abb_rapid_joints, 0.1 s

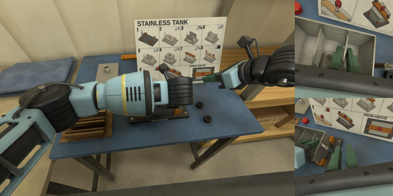R joints 119 74 -96 127 -113 46 32, 520 -262 150, 63 37 -68, 50 -87 0, 13. L joints 101 -4 -89 87 -144 93 92, 534 -107 61, 65 2 -76, 3 -100 1, 13. Torso joints 428. Base. Head -5 50. Camera 179 -7 466, 64 -6 -77, -9 -100 0
T_ROB_R: MoveAbsJ [118.9,74.1,-95.6,126.6,-112.6,45.8,32.1], vmax, fine, tool0;
T_ROB_R: g_MoveTo 12.6;
T_ROB_L: MoveAbsJ [101.0,-4.3,-89.0,87.4,-143.7,92.9,92.0], vmax, fine, tool0;
T_ROB_L: g_MoveTo 12.7;
Set_torso [427.6];
Set_base [0.0,0.0,0.0];
Set_head [-5.1,50.0];

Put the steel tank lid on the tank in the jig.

T_ROB_L: MoveAbsJ [102.4,-4.3,-87.5,88.8,-142.3,95.0,91.7], vmax, fine, tool0;
Set_base [0.1,-0.1,0.0];
